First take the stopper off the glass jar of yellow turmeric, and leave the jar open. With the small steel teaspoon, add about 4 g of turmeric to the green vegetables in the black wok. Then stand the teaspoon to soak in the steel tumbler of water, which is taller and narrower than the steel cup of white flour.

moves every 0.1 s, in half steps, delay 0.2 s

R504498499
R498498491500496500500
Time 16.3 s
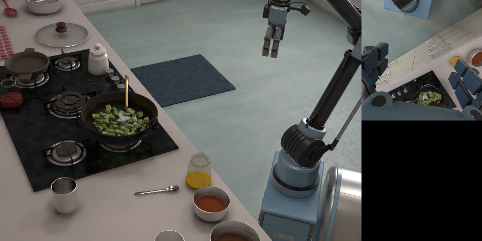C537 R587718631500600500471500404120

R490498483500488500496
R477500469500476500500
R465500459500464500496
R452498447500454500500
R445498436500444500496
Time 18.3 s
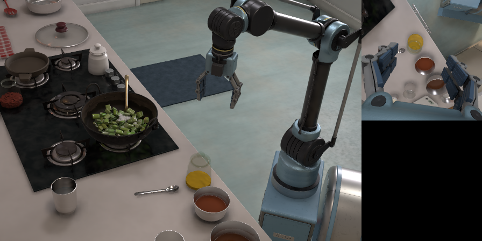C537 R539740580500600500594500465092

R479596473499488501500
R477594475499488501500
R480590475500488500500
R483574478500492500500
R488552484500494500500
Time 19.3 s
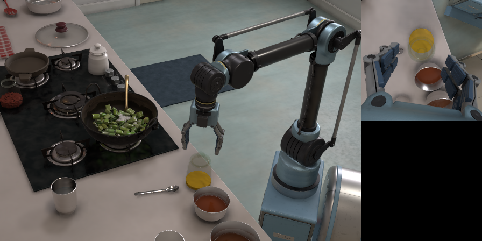C537 R531777571501600500598499479091

R503498497
R504496496
hold
hold
R503500500501498501497
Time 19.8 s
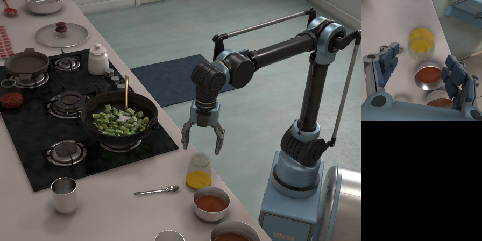C537 R531776570500600500598500479091

R503514500
R501532501
R500544500
R501548499500500500496
R501542499
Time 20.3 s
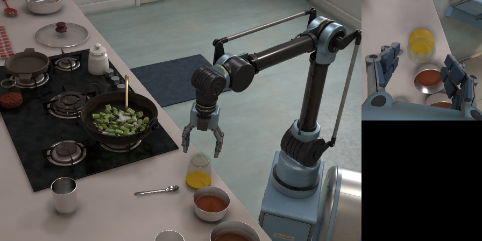C537 R531781571500600500598500480088

R503530500
R503514500
hold
hold
R501498499500500500460
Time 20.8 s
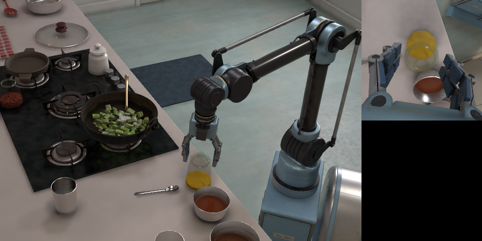C537 R531790571500600500598500480084

R503498497500500500460
R503498497500500500460
R501498499500500500460
R501504499500500500490
R503504500500500500490
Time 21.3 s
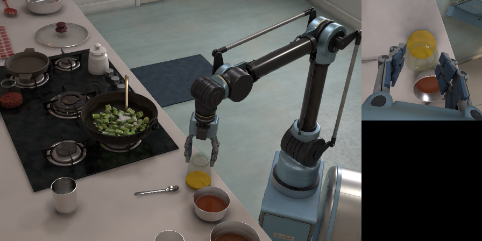C537 R531789571500600500598500480067

R503504500500500500490
hold
hold
hold
hold
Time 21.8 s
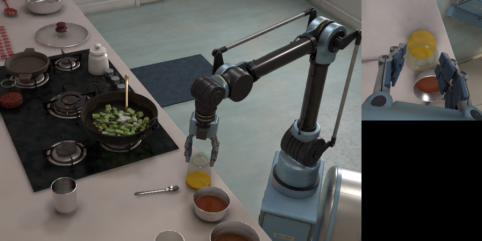C537 R531789571499600500598501480067

R501484499
R501466499
R504470499
hold
R501496499
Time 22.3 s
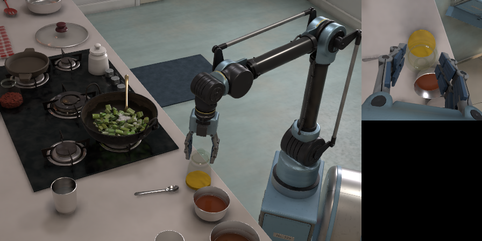C537 R531785571500600500598500480067

hold
hold
hold
R496492490500496500500
R487486480500488500500
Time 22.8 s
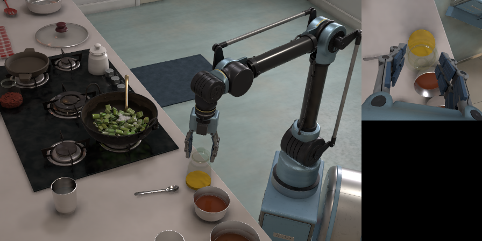C537 R531784571500600500598500480067

R475484466500476500500
R464486454500466500500
R452492441500456500500
R444496432500448500500
R440498428499442501500
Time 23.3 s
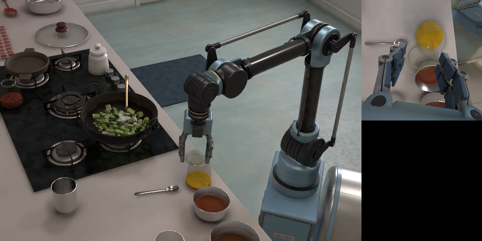C537 R524781563500600500600500500067

R440498428499440501500
R440502428499442501500
R441508429499444501500
R453530443499450501500
R468554459499458501500
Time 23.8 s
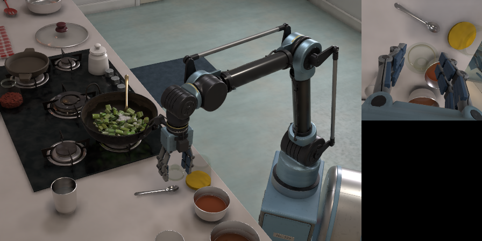C537 R508782544500600500586500551067

R484572479499470501500
R495576491500478500500
R500576497500484500500
R501570499500488500500
R503552500500492500500
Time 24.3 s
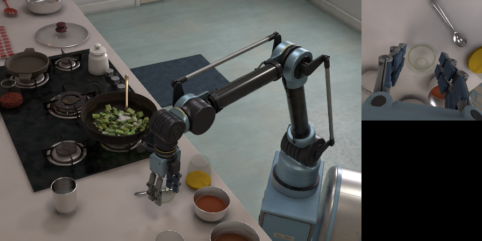C537 R502799536500600500566500575067

R503536500500494500500
R503526500
R501520499
R501510499
R501502499500500500519
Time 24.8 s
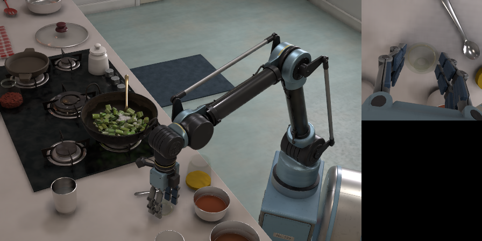C537 R502811536500600500561500579067

hold
hold
hold
hold
hold
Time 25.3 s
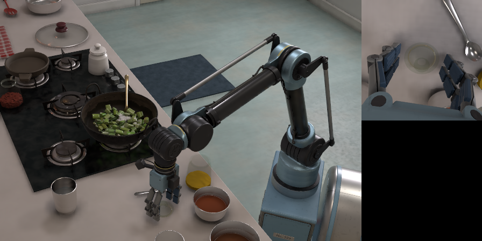C537 R502812536500600500561500579086

R503480500
R503458500
R501432501500498500500
R493420507500490500489
R472438523500470500500
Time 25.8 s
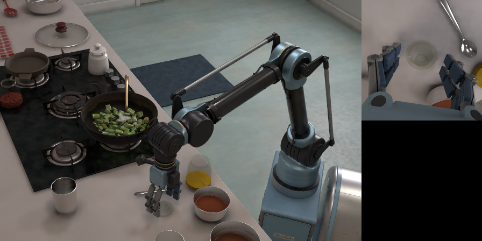C537 R502806536500600500561500579086

R450470537500450500481
R438492545500440500500
R437498547501438501489
R437498547500438503500
R441500545499438501489
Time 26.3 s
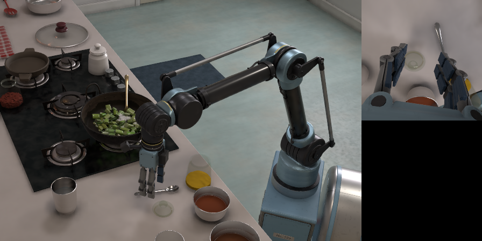C537 R490796544501600500528500596061

R453518537500446500500
R468538524501456501495
R484542512501470501500
R496536504501484501500
R501520499
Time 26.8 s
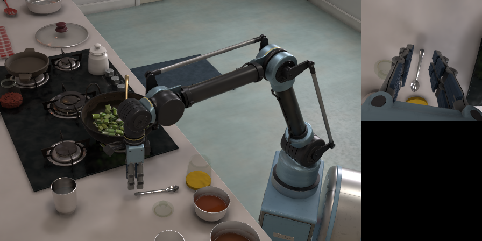C537 R477801554500600500479500598040

R503506497
R501498499500500500500
hold
hold
R500510497500502500497
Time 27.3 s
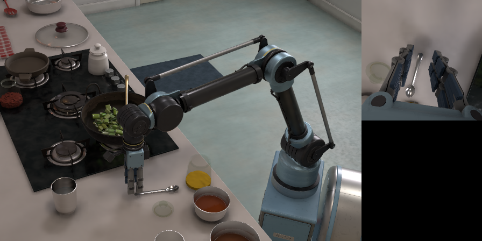C537 R477805554500600500475500597040

R500522494
R500528494500502500497
R502526496500502500495
R501524499
R501520499
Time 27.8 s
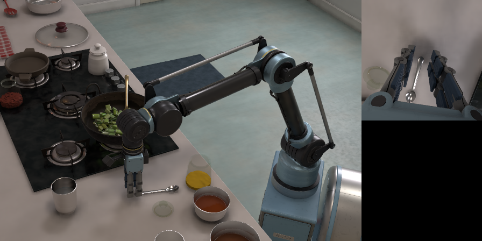C537 R477810553500600500476500597032

R501512499
hold
R503500500500500500468
hold
hold
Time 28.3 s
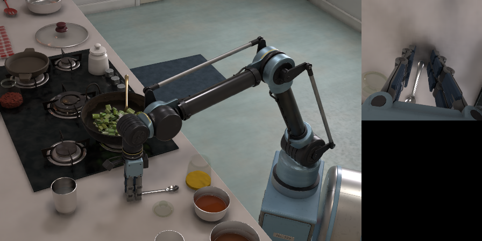C537 R476814553500600500477500597029

R501498499
R501496499
R501484499
R503468500
R503448500
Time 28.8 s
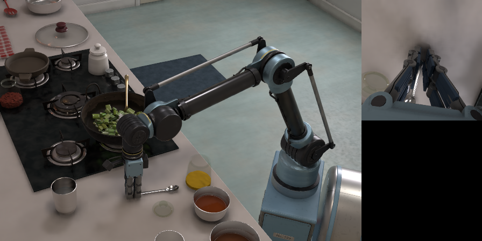C537 R476814553500600500477500597012

R503438500
R501444499
R501458499
R503476497
hold
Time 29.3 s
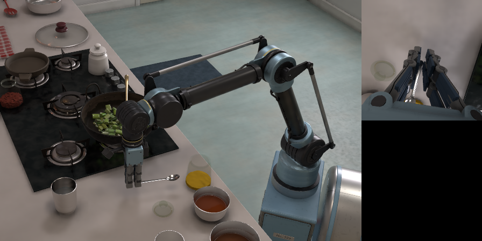C537 R476801553500600500477500597012

hold
hold
R503478500498500504500
R504454502500500508500
R507426502496500514500
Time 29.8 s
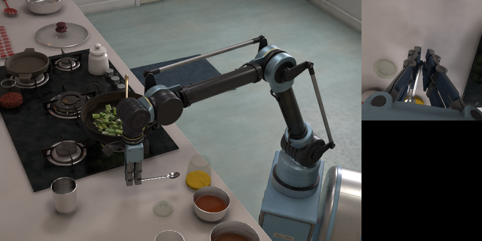C537 R476799553500600500477500597012

R510406502496500520500
R520396507494500529500
R531398510492502539500
R543412515489502545500
R553428517489500548500
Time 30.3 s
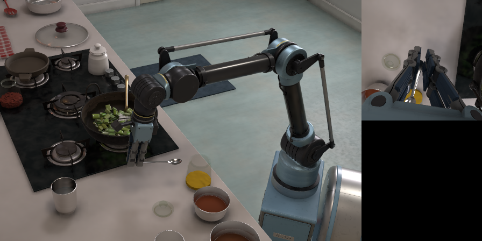C537 R479777554482598496477500597012

R561438520489500550500
R568442522490502552500
R574446522490502552500
R578450524490500552500
R582456525488500552500
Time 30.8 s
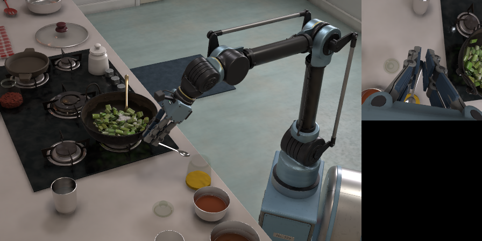C537 R493759560442580488478499598012

R587460524489502550500
R585472523491502549500
R581486521491500546500
R563504516493500534500
R543514509495500521500
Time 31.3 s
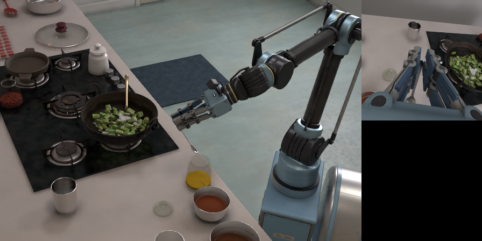C537 R514749567412544482479500598012

R520514504498500510500
R508506500
hold
hold
hold
